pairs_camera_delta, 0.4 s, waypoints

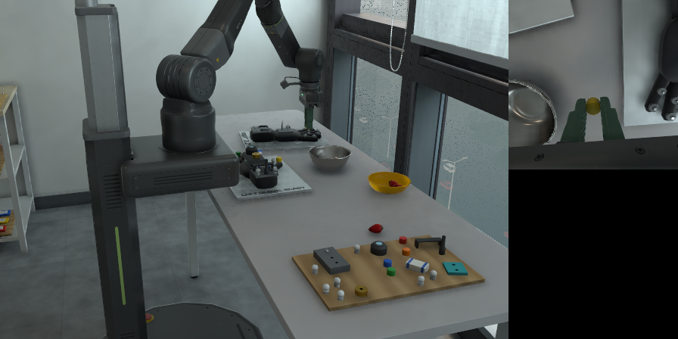R 188 -156 1898, 1 94 35, -14 -34 93, 16. Base. Camera 637, 0 -94 -35

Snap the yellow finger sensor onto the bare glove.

position x=-33 y=-47 z=+145 rotation rx=+0.4 ry=-0.1 rz=+0.0 grip=-16 | base forward=+0 left=+0 turn_left=+0.0
